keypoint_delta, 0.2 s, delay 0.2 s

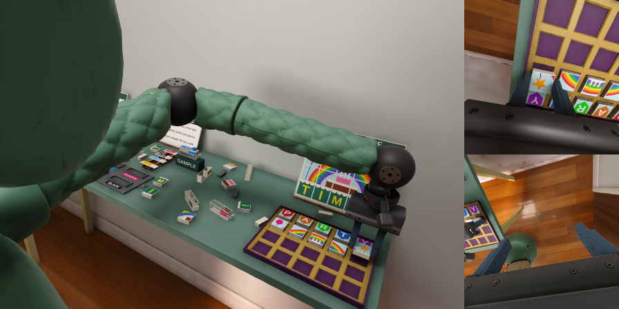R 588 217 391, 0 100 0, 85 0 -52, 110. L 338 466 541, -1 100 0, -86 0 51, 35. Base. Camera 511, 3 42 91, 100 -7 0

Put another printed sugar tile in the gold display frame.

R499500500 L499500499506500497498500501 B500500500
